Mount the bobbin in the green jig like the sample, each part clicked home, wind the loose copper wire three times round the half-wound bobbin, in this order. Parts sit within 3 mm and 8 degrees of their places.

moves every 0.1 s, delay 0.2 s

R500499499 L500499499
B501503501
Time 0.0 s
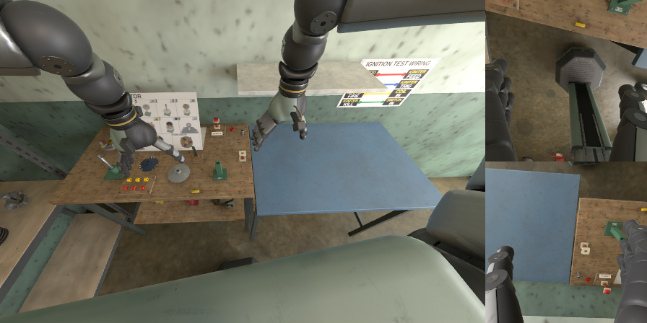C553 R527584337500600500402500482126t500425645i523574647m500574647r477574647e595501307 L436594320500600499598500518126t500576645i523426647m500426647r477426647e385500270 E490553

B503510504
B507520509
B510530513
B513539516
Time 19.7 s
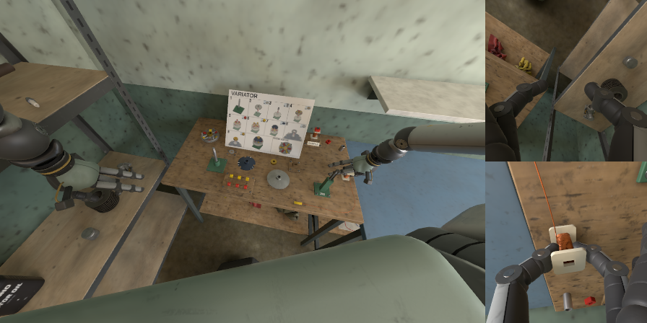C553 R627663357494598520402490518011t500485644i523589640m500513647r477589640e632538288 L399610303500600500405500467044t500532645i523397629m500470646r477397629e359525242 E490553

R483455491e505481480
R480453490500501501500e503479481
R479452489i500496502r500496502
R479450489
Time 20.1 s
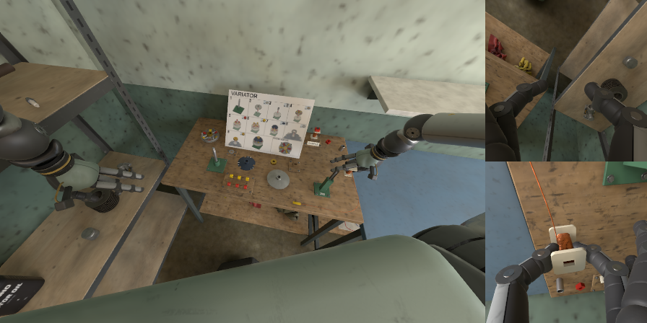C553 R622648354494598520402490518011t500485644i523582643m500513647r477582643e635532279 L399610303500600500405500467044t500532645i523397629m500470646r477397629e359525242 E490553

R476452487
R471458484499500501500
R466469481
R462480479
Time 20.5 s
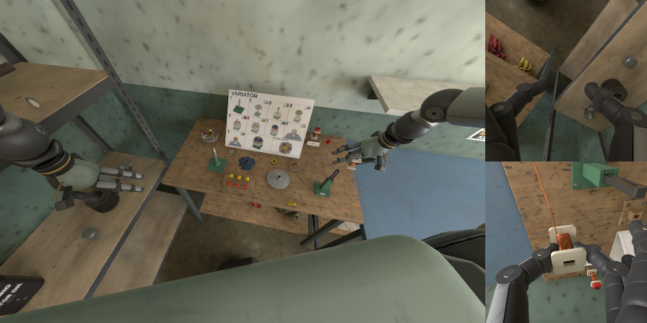C553 R613627349494598521402489519011t500485644i523579645m500513647r477579645e635521271 L399610303500600500405500467044t500532645i523397629m500470646r477397629e359525242 E490553

R467491482
R475497487
R485500491e498498503
R494500496500500501500e499498502
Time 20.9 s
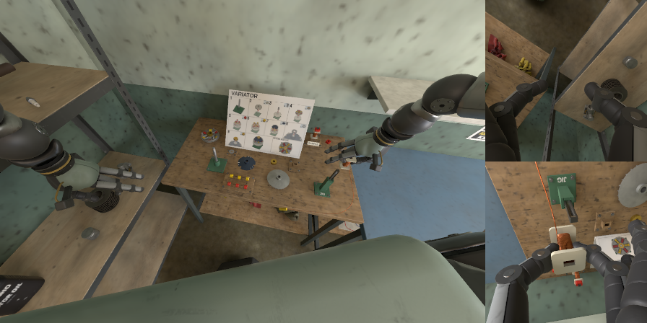C553 R598618342493598520402489519011t500485644i523578645m500513647r477578645e634515267 L399610303500600500405500467044t500532645i523397629m500470646r477397629e359525243 E490553

hold
hold
hold
hold
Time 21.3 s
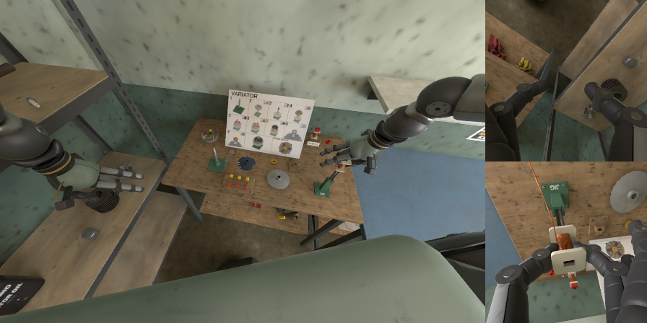C553 R594619340493598520403489519011t500485644i523578645m500513647r477578645e634515268 L399610303500600500405500467044t500532645i523397629m500470646r477397629e359525243 E490553

hold
hold
hold
hold
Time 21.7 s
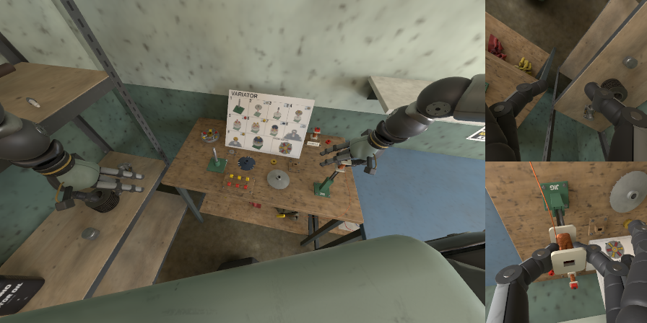C553 R594619340493598520403489519011t500485644i523578645m500513647r477578645e634515268 L399611303500600500405500467044t500532645i523397629m500470646r477397629e359525243 E490553

R501502498500499502500
R501506498499498504500
R501508498
R501507498500500501500
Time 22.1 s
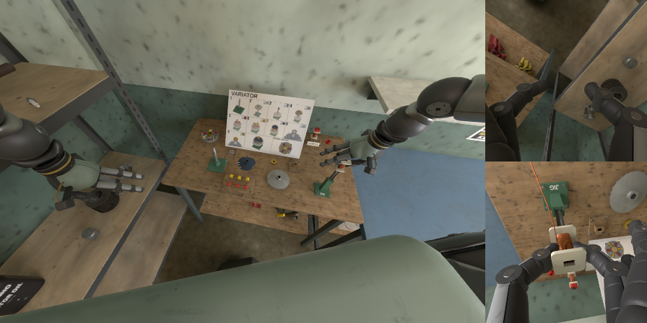C553 R594619340491598520403488519011t500485644i523578645m500513647r477578645e634515267 L399611303500600500405500467044t500532645i523397629m500470646r477397629e359525243 E490553

R500507498
R500506499
hold
hold
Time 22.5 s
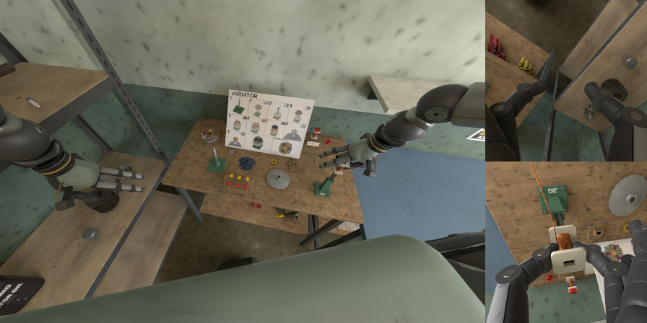C553 R594623339488597519403485518011t500485644i523578645m500513647r477578645e635518267 L399610303500600500405500467044t500532645i523397629m500470646r477397629e359525243 E490553

R500499498
hold
hold
R500506499
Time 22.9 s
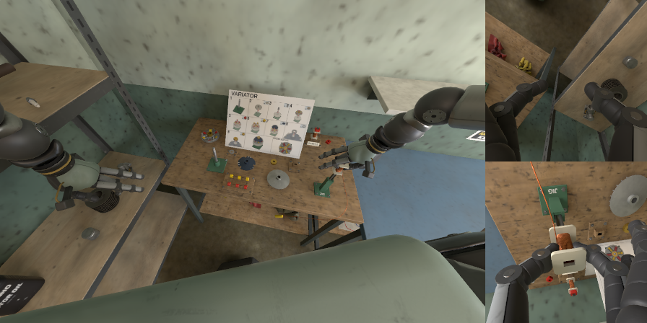C553 R594624339488597519403485518011t500485644i523578645m500513647r477578645e635519268 L399610303500600500405500467044t500532645i523397629m500470646r477397629e359525243 E490553

R500514499t500532481m500450458
R500519498
R500520498
R500521498
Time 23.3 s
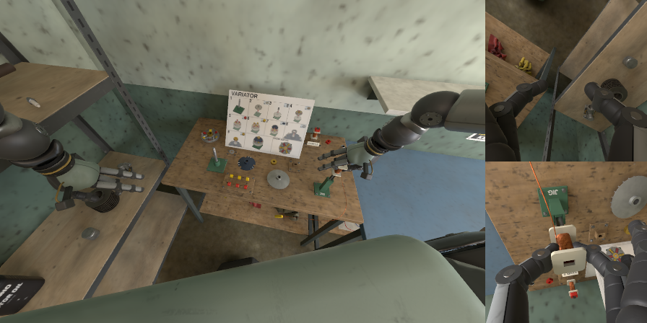C553 R594627340488597519403485518011t500485644i523578645m500513647r477578645e636521269 L399611303500600500405500467044t500532645i523397629m500470646r477397629e359525243 E490553

R500520498
R500516498
R500512497
R500510497
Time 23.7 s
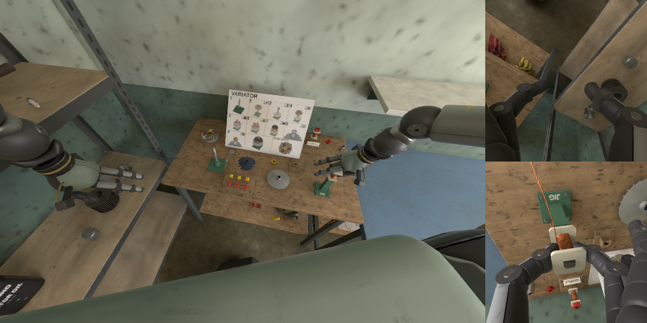C553 R594637339488597519403485518011t500485644i523578645m500513647r477578645e637528271 L399610303500600500405500467044t500532645i523397629m500470646r477397629e359525243 E490553

R500511496
R501514495t500533479m500450460
R501517494e500509504
R501517494e500509504
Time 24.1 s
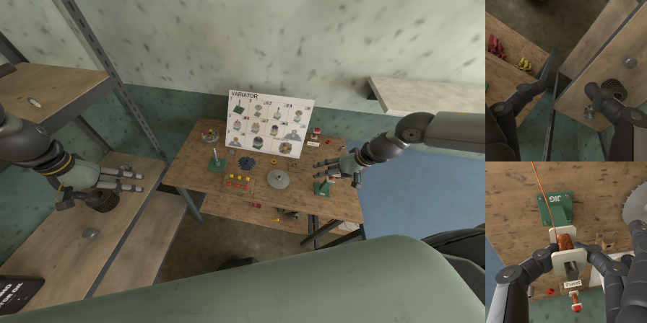C553 R595640340489597520403485518010t500485643i523578645m500514646r477578645e638531273 L399611303500600501405500467044t500532645i523397629m500470646r477397629e360526243 E490553

R500515494
Rt500530482
hold
hold
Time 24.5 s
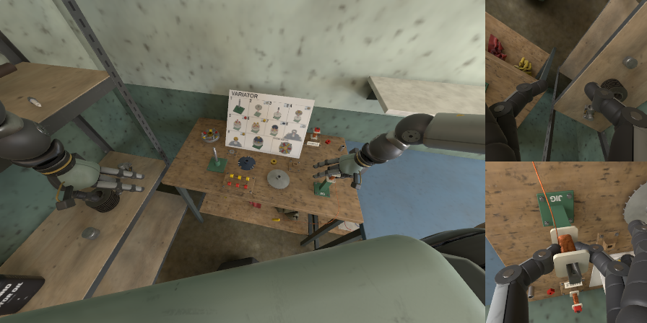C553 R595640341489597521403485518010t500487642i523578645m500515646r477578645e638531273 L399611303500600500405500467044t500532645i523397629m500470646r477397629e360525244 E490553

hold
hold
R500505496t500522489m500460476
R500498498t500507498m500486496
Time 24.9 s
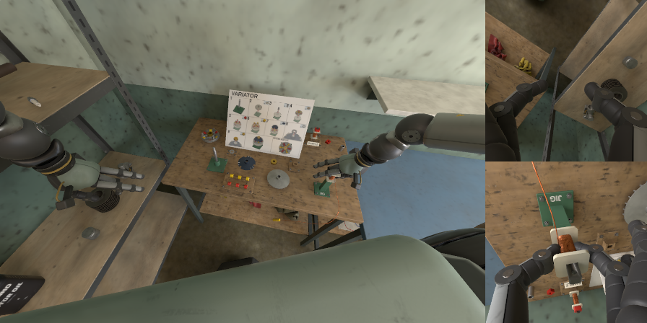C553 R595640341489597521403485518010t500487642i523578645m500515646r477578645e638531273 L399611303500600500405500467044t500532645i523397629m500470646r477397629e360525244 E490553

R500497498t500500499m500499500
R499497497t500500499m500500499
R498498491t500500499m500500499
R496497482m500500499
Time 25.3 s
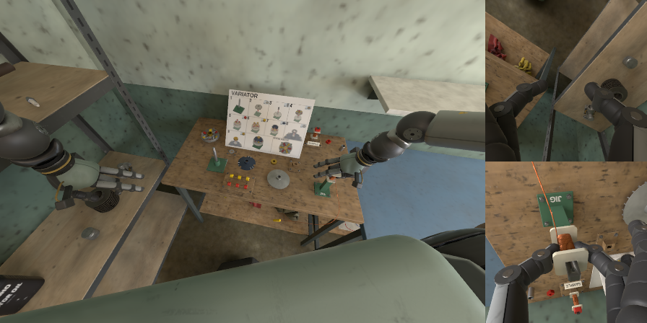C553 R595639339488597519403485518013t500485643i523578645m500516648r477578645e638529272 L399610303500600500405500467044t500532645i523397629m500470646r477397629e359525243 E490553

R494492474t500498500m500502500
R493486471t500492501i500509495m500508500r500509495
R494474475t500486502i500514492m500511500r500514492
R495464483t500484503i500516491m500512500r500516491
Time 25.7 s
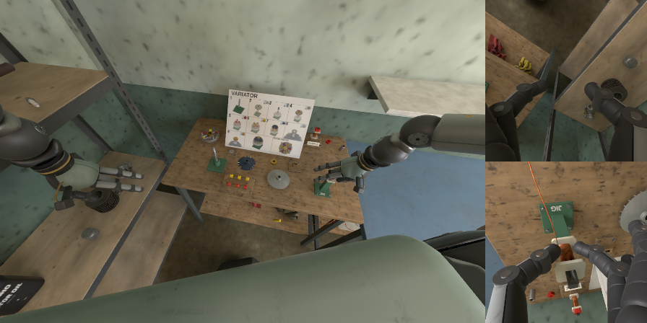C553 R593638333488597519403485518015t500485642i523578645m500517647r477578645e637525269 L399610303500600500405500467044t500532645i523397629m500470646r477397629e359525242 E490553

R497459487t500488502i500515490r500515490
R498461490t500493501i500511491r500511491
R498470493i500506495r500506495
R499481495e493486490
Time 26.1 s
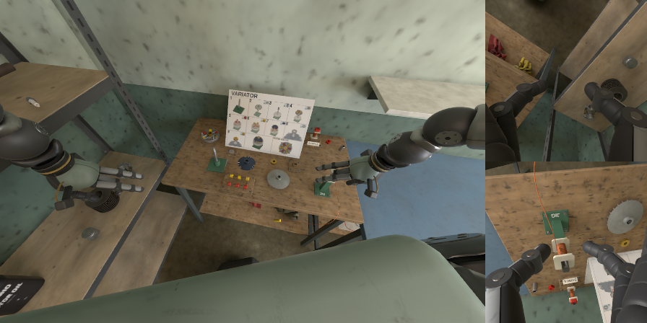C553 R591624325489597520403485518041t500470645i523595636m500529647r477595636e633510260 L399610303500600500405500467044t500532645i523397629m500470646r477397629e359525243 E490553

R500491498e496492496
Ri500503497r500503497e499498500
hold
Ri500502498r500502498
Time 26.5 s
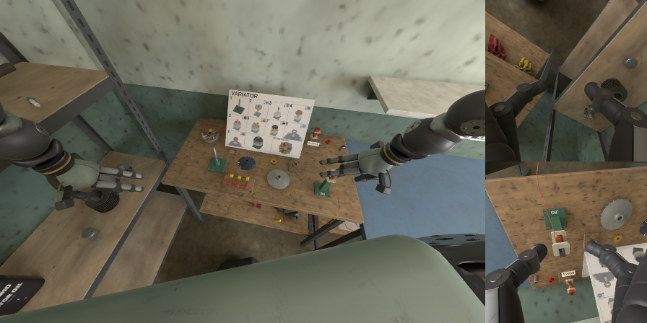C553 R591615323489597519403485518045t500468645i523600631m500531647r477600631e630503254 L399610303500600500405500467044t500532645i523397629m500470646r477397629e359525243 E490553

Ri500504496r500504496
Ri500504496r500504496
B500499498
Ri500503498r500503498 B501497493
